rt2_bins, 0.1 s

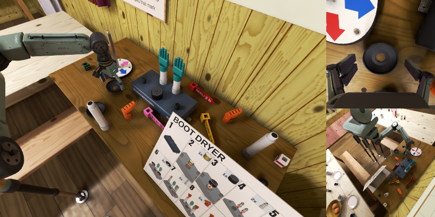R 724 129 31, 0 0 -100, 5 -100 0, 116. Base. Camera 406 -424 647, 47 32 -82, 59 -81 2

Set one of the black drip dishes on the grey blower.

0 128 128 126 128 128 128 8 128 128 128
